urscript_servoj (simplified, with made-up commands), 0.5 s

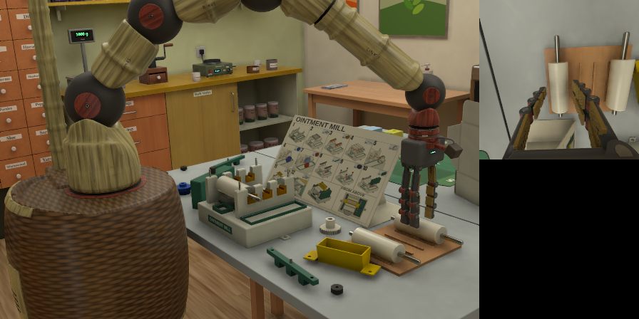R joints 29 41 26 64 0 49 -124, 656 -342 778, 0 0 -100, -100 -9 0, 55. Torso joints 147. Base. Camera -219 -1152 1254, 44 85 -28, 88 -47 -6
servoj([0.5021, 0.7128, 0.4470, 1.1227, 0.0042, 0.8554, -2.1695])
rq_move(149)
set_torso([0.147])
set_base([0.000, 0.000, 0.0000])

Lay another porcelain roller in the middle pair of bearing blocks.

servoj([0.5029, 0.7343, 0.4602, 1.1177, 0.0023, 0.8181, -2.1691])
rq_move(195)
